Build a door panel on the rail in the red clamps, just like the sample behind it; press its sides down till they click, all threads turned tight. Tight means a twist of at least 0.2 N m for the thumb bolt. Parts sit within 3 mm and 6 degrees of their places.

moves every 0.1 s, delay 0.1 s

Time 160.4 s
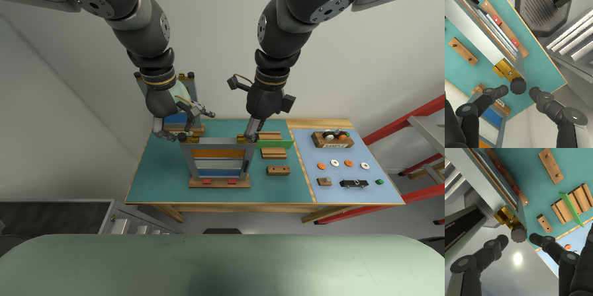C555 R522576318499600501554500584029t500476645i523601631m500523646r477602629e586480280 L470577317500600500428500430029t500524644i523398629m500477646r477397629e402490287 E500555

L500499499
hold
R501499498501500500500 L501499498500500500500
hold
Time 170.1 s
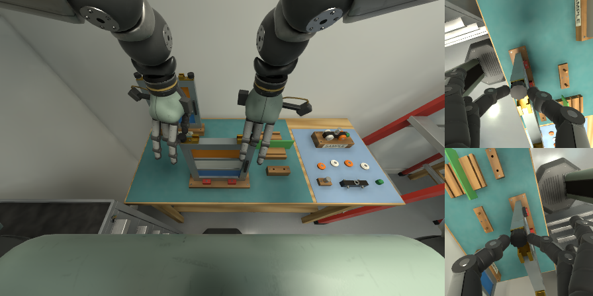C555 R522579318499600501477500403024t500478644i523578645m500520646r477578645e589485285 L470580317500600500536500593024t500521644i523420645m500480646r477422645e403487285 E500555

R500486499t500487500i500514492m500513500r500519488 L499486499t500513501i500483489m500488501r500486492
R503475500t500487500i500516490m500512500r500515490 L497475500t500513501i500486490m500488501r500487491
R514468503i500512491m500509500r500511492e506489480 L486468503t500510500r500488491e494490481
R526468506i500509493r500506495 L474467506t500506500i500495496r500491493e489492477
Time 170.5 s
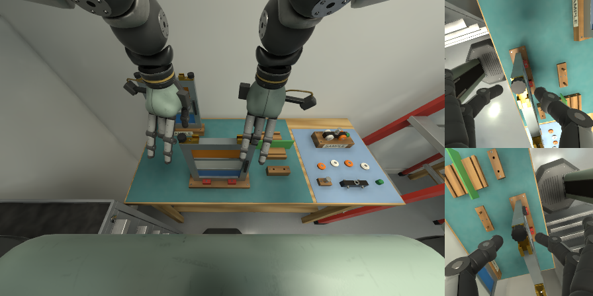C555 R522574318499600500476500403049t500466645i523593637m500533646r477596635e590483283 L469574317500600500536500593048t500534645i523404635m500468647r477407637e403486282 E500555

R539478510500500499500r500504497 L462478510i500493494m500497500r500494495e483499480
R545490514m500501500 L455490513e480504485
R538500513 L461499512i500497497e484505491
R526503509i500501499 L473502509i500499499r500499499
